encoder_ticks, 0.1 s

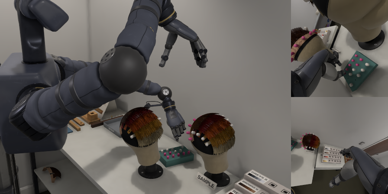R joints 130 40 -84 100 94 -97 61, 487 -148 618, 0 0 -100, 100 0 0, 96, tips 15 -12 123, 21 106 124, 4 106 125, -13 107 122, -28 104 102. L joints 69 44 -87 61 119 -53 -97, 635 273 128, 30 3 -95, 1 100 4, 7, tips 15 -31 125, 15 -62 125, 6 -44 74, -10 -40 66, -22 -39 60. Torso joints 755. Base. Camera 189 -1001 849, 20 91 -36, 98 -21 3
3530,2500,1089,3184,3116,941,2737,96,15,-12,123,21,106,124,4,106,125,-13,107,122,-28,104,102,2833,2549,1063,2738,3406,1449,946,7,15,-31,125,15,-62,125,6,-44,74,-10,-40,66,-22,-39,60,755,0,0,2048

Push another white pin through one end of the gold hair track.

3530,2501,1089,3185,3116,941,2737,96,15,-12,123,21,106,124,4,106,125,-13,107,122,-28,104,102,2784,2510,1089,2644,3446,1436,850,6,15,-31,125,15,-62,125,6,-43,74,-10,-40,65,-21,-39,60,756,0,0,2048
